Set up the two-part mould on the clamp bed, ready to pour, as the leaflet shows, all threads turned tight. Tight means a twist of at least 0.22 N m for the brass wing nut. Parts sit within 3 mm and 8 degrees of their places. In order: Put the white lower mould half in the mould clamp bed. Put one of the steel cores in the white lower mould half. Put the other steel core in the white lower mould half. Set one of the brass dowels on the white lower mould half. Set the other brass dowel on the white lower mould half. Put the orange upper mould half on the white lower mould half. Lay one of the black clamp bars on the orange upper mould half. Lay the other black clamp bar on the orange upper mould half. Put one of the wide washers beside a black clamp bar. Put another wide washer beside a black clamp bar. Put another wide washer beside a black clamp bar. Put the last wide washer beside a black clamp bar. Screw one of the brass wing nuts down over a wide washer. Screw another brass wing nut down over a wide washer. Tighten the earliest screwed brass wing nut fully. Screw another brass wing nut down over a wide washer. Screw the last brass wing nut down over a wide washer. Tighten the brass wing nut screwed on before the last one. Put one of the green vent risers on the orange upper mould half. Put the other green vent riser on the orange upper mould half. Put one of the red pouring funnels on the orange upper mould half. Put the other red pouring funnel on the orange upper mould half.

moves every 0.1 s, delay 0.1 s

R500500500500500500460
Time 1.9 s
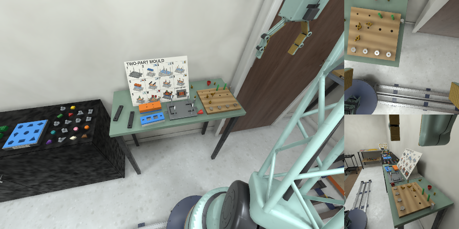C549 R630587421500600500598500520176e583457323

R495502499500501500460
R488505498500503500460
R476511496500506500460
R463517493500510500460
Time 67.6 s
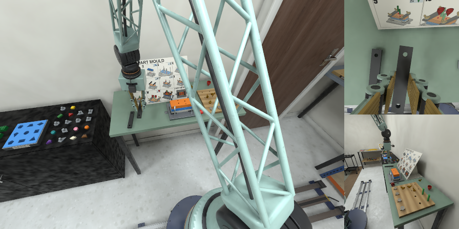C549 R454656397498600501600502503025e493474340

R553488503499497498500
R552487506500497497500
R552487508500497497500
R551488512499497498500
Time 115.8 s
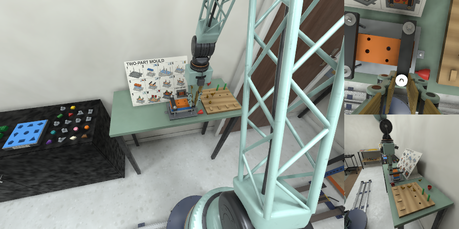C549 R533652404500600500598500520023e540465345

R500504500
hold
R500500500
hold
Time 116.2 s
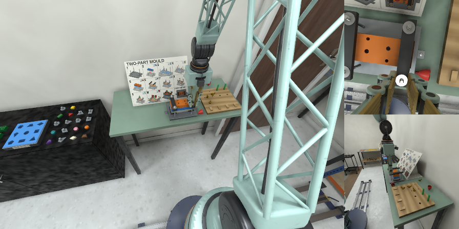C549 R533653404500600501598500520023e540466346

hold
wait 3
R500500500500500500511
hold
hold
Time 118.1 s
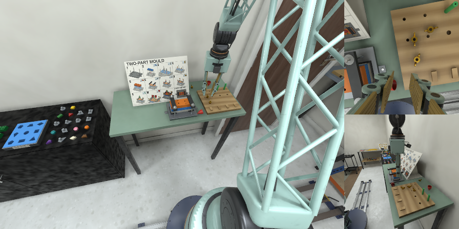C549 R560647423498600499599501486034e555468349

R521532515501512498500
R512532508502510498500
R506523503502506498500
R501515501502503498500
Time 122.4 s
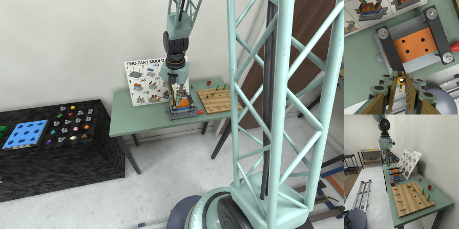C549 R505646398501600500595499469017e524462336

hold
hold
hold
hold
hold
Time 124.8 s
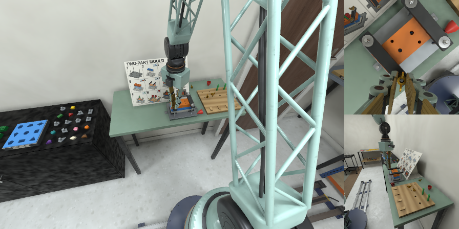C549 R505651398500600500575500433017e523465340

hold
hold
R500499500
R500495500
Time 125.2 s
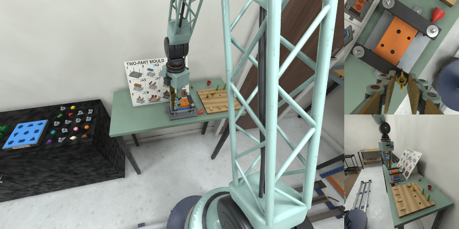C549 R505651398500600500559500419026e523465340

R500490500
R500487500
R499488501500500500474
R496493506
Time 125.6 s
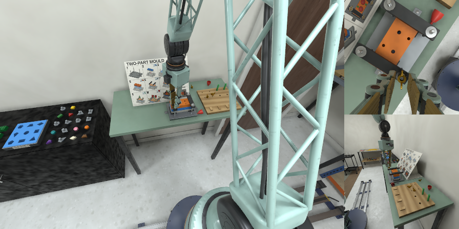C549 R505647398500600500559500419026e524463337

R492498511
R490504513
R492507511
R495509507
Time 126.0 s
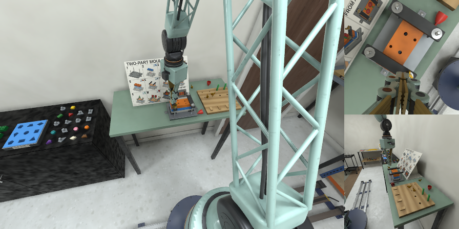C549 R502646402500600500559499419000e522464339

R500508503
R510505502
R520502502
R524500496
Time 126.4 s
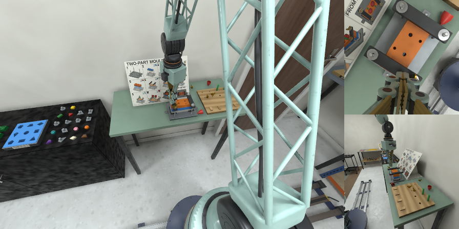C549 R503649404501600500559499419000e522466342

R521500488
R513500480
R507500474
R494500476
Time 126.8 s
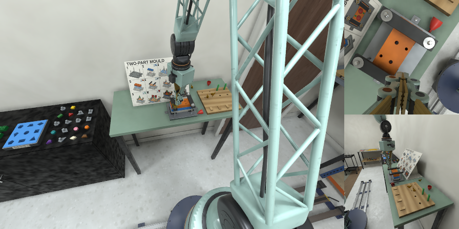C549 R511649400499600500559501419000e527464340

R485500480
R478501489
R475501499
R478500510
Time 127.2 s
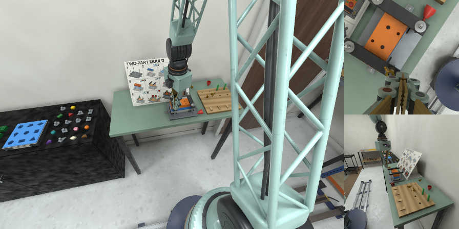C549 R506649392500600501559501419000e523462336

R483500518
R491500524
R500501525
R512500521
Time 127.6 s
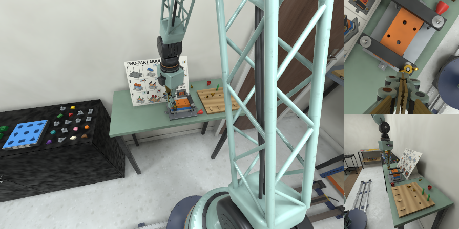C549 R499649398501600500559499419000e520465339

R520500516
R525500505
R524500494
R519500485
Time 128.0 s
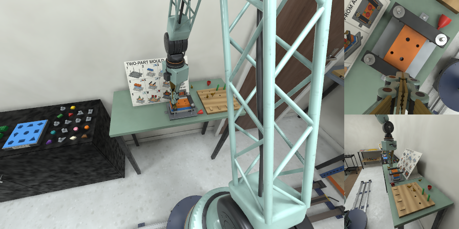C549 R506649404500600499559499419000e524466343

R513500478
R503501475
R491500477
R482500482
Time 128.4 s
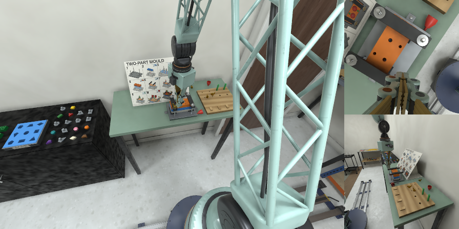C549 R511649397499600501559501419000e527463338

R477500490
R476501502
R478501512
R485501519
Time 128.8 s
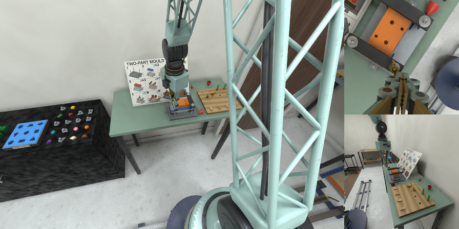C549 R502649392501600501559500419000e521463336

R492501525
R505500524
R514500521
R521500512
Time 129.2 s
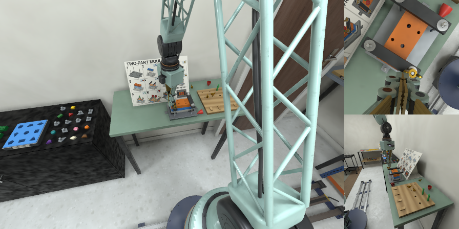C549 R499649401501600499559499419000e520466341

R525500503
R523499491
R518500484
R510500477
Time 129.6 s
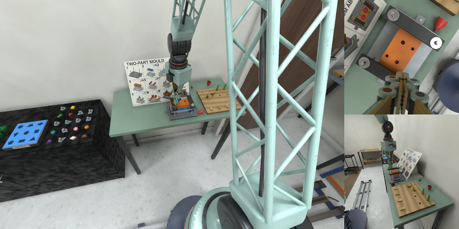C549 R508649403499600500559500419000e526465342

R501501475
R489500478
R481500483
R476500494
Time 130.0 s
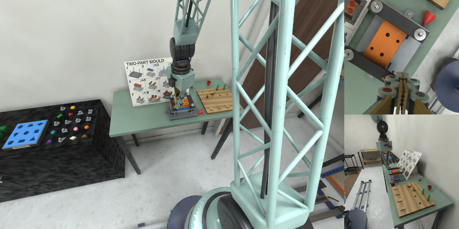C549 R509650394500600501559501419000e526462337

R476501504
R481501514
R486500521
R495500525
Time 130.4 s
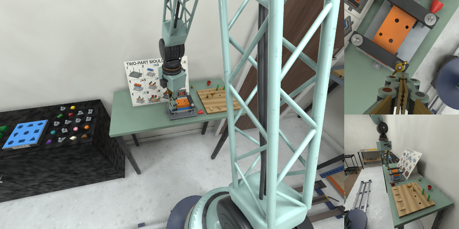C549 R500650394501600500559499419000e520464338

R507501524
R517501518
R523500511
R524499500
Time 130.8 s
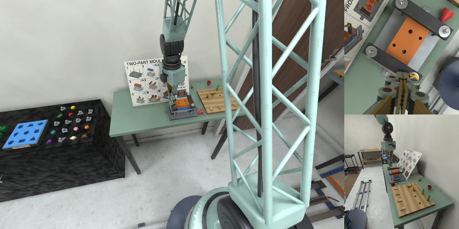C549 R502650403501600499559499419000e521467343

R523500490
R516500482
R509500475
R497500475
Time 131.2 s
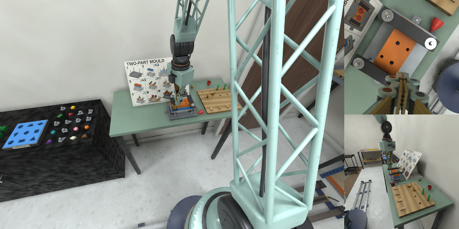C549 R511650401499600500559501419000e527465341

R487500479
R479501486
R475501495
R477501507
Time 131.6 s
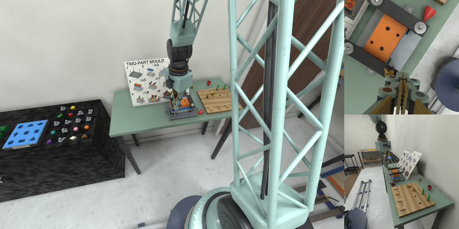C549 R506650392500600501559501419000e524462337

R481500515
R489500523
R496500524
R501497516
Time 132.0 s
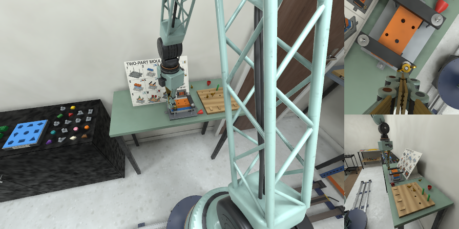C549 R499650397501600500559499419000e519465339

R500493507
R504489499
R507489496
R506493497
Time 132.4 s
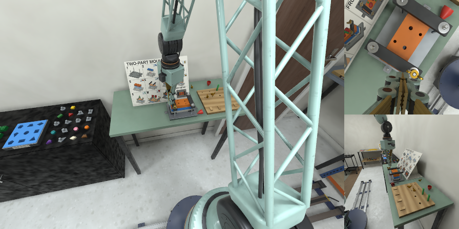C549 R499647401500600500559499419000e521465339

hold
hold
hold
R506497504500501500534
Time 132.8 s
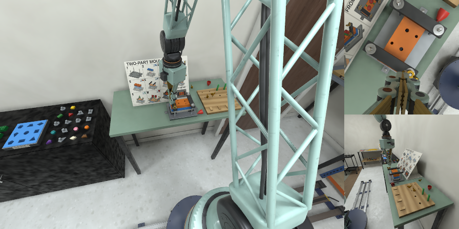C549 R501646400500600500559500419000e522463338

R515493509500502500500
R529492518500503500500
R539494525500504500500
R546497530500505500500
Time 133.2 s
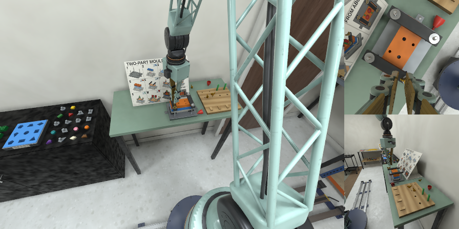C549 R507643405500600500557500418022e526463338

R548498530500505499500
R548498531500505499500
R547500531501505499500
R548501530501505498500
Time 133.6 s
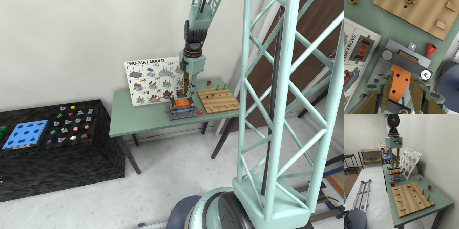C549 R527642418499600499551500414034e538465345

R548501531501505498500
R548502531501505498500
R548504531501505498500
R547507530502505498500
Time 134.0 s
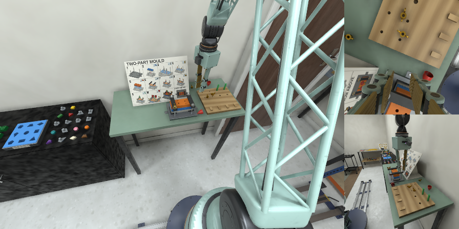C549 R548642431498600498544499410034e549470352

R546512530502505498500
R544517528501505498500
R539523526501504498500
R529528519502504498500
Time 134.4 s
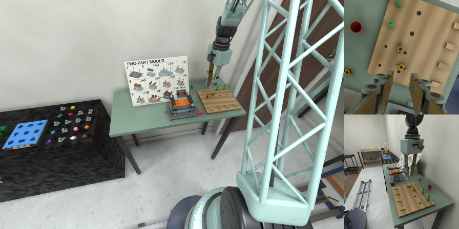C549 R568647443498600498537499407034e561479362

R518528512502503498500
R509522506502502498500
R503514503
R500506500
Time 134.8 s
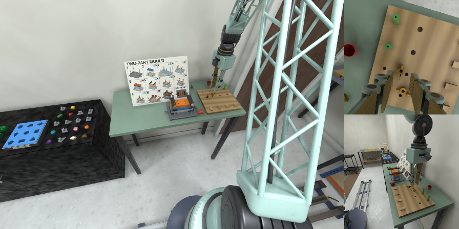C549 R577658449499600498533499406034e566487370

hold
hold
hold
R500505500500501500500
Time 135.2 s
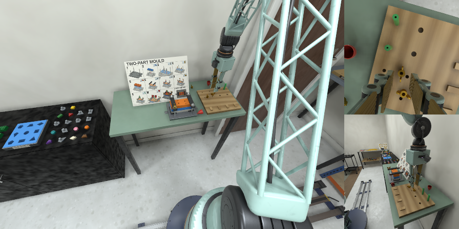C549 R577659449500600500533500406034e566488371

R501510501
R501518501500502500500
R501522500
R501522500
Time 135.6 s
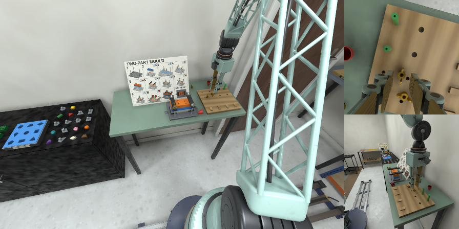C549 R577664450500600499531500405034e566490373

R500518500501501500500
R500511500
R500504500
hold
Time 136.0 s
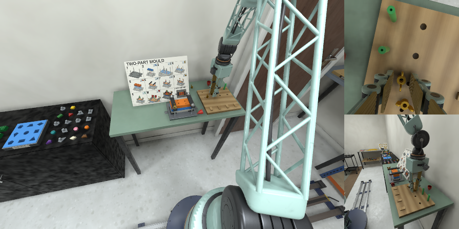C549 R577671449500600500530500405034e567494377

hold
R500500500500500500475
hold
hold
hold
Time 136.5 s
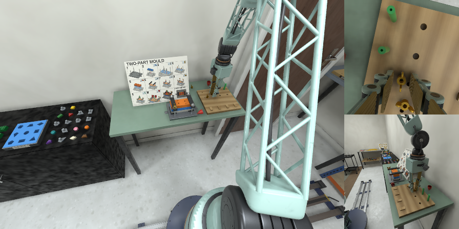C549 R577672450500600500530500405034e567494377

hold
hold
hold
hold
R499493500
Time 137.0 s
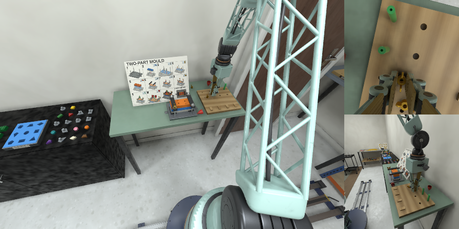C549 R577672450500600500530500405017e567494377

R497485500
R487475499
R475471498
R463473496
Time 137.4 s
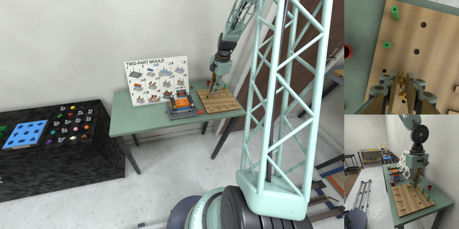C549 R574664449500600501530501404017e565491374

R455478496
R452483496
R451485494
R452486492
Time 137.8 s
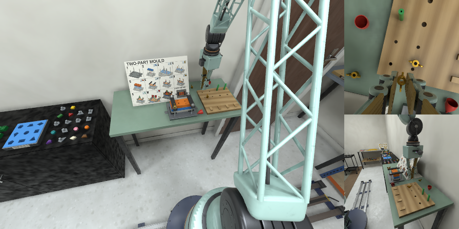C549 R554655448501600501530500404017e554484368

R452486490
R453485487
R453486485
R455485481
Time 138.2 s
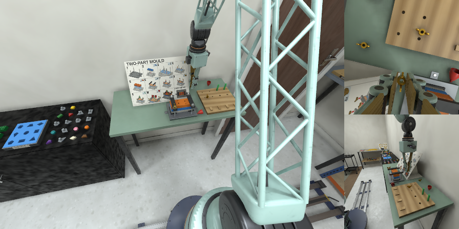C549 R534648443501600501530501405017e541479362

R456486478
R457486476
R458488474
R459492474
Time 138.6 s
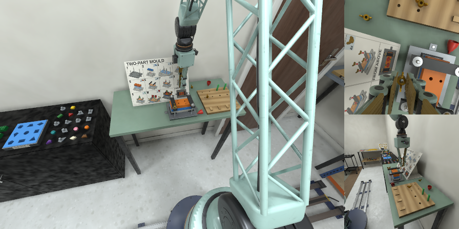C549 R515642433501600501530501404017e531473354

R462499475
R472509483
R485517491
R495517497
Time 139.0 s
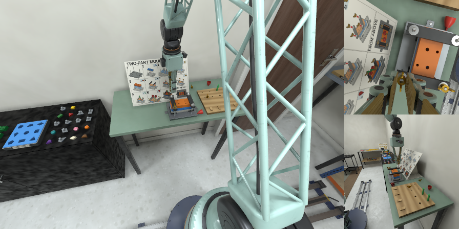C549 R500643424501600501530501405017e522470348

R499511499
R500505500
hold
hold
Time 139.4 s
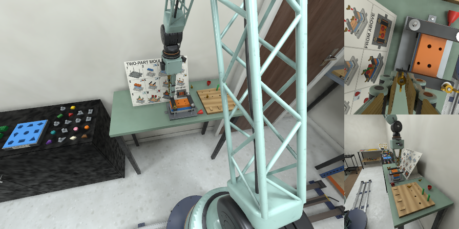C549 R500648424500600500530500405017e521472351

hold
R501500500
R501501500
R501502500
R500504500
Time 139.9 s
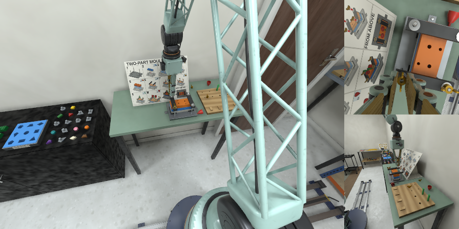C549 R500648424500600500530500405017e521472351

R500505500
R500506500
R500505500
R500505500
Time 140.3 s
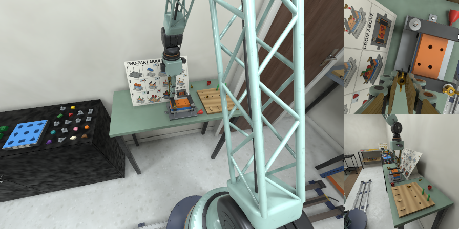C549 R500650424500600500530500405017e521473352

R500504499
R500500500
hold
hold
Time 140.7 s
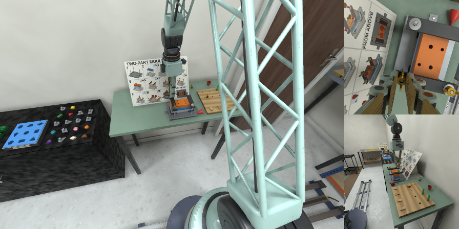C549 R500651424500600500530500405017e521474353

hold
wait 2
R500500500500517500500
R500500500500534500500
R500500500500540500500
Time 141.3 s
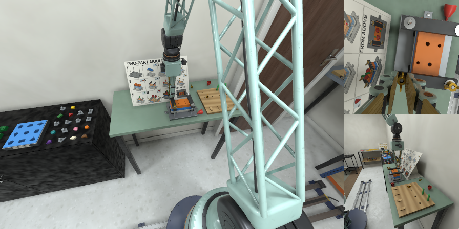C549 R500651424500600500513500401017e521474353

R500500500500537500510
R500500500500523500509
R500500500500508500500
hold
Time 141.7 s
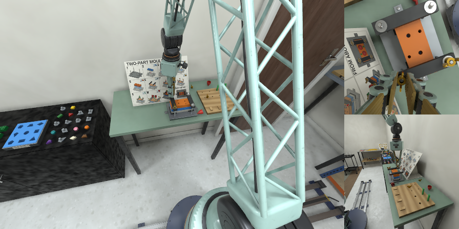C549 R500651424500600500469500405020e521474353

hold
hold
R500499500
R500495500
R500490500
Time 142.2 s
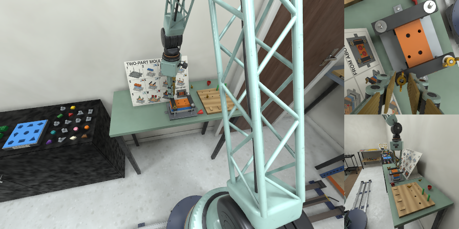C549 R500650424500600500470500405026e521474352

R500487500
R500487501499500500474
R502492507
R504498514
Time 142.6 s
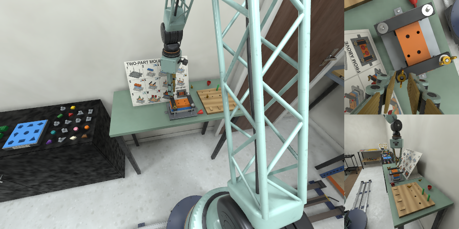C549 R500645424500600500470500405025e522472350

R505505516
R504507513
R502508508
R502508501501499500500
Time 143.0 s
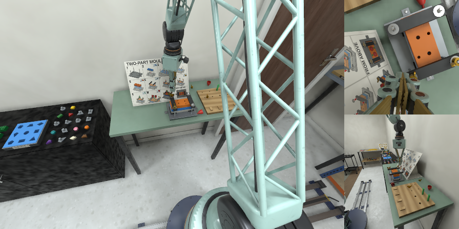C549 R502647430500600499470499405000e523474354

R508506493501492500500
R514502485501485500500
R511500478501482500500
R502499475500481500500
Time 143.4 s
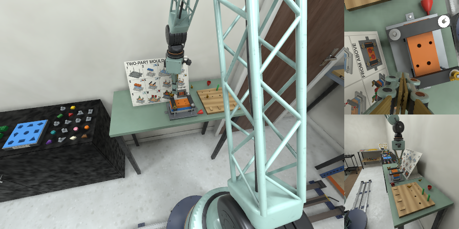C549 R506649426500600500484500401000e524474354

R491500476499481499500
R483500483500481500500
R477501492499481500500
R475501502499481500500
